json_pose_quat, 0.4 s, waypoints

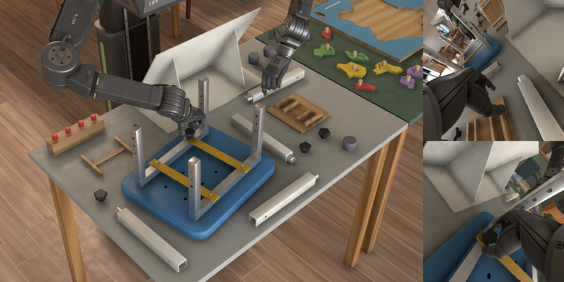R 410 -180 81, 0 0 -100, -26 96 0, 24, tips 13 15 105, 14 65 105, 5 38 59, -9 35 52, -18 34 47. L 414 158 70, 1 0 -100, -15 99 0, 23, tips 13 -15 105, 13 -64 105, 5 -36 62, -8 -34 55, -18 -33 50. Base. Camera 1412 -1036 1203, -55 52 -66, 68 73 1
{"right": {"position": [0.410, -0.180, 0.081], "rotation": [0.001, -0.132, 0.991, 0.001], "gripper": 0.024, "thumb": [0.013, 0.015, 0.105], "index": [0.014, 0.065, 0.105], "middle": [0.005, 0.038, 0.059], "ring": [-0.009, 0.035, 0.052], "little": [-0.018, 0.034, 0.047]}, "left": {"position": [0.414, 0.158, 0.070], "rotation": [0.003, -0.077, 0.997, -0.001], "gripper": 0.023, "thumb": [0.013, -0.015, 0.105], "index": [0.013, -0.064, 0.105], "middle": [0.005, -0.036, 0.062], "ring": [-0.008, -0.034, 0.055], "little": [-0.018, -0.033, 0.050]}, "base": [0.000, 0.000, 0.000]}

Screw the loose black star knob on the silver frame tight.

{"right": {"position": [0.410, -0.179, 0.081], "gripper": 0.007, "thumb": [-0.001, 0.028, 0.105], "index": [0.027, 0.052, 0.105], "ring": [-0.009, 0.035, 0.051], "little": [-0.018, 0.034, 0.046]}, "left": {"rotation": [0.000, -0.077, 0.997, -0.002], "index": [0.012, -0.064, 0.105], "middle": [0.005, -0.037, 0.061], "little": [-0.018, -0.033, 0.049]}}
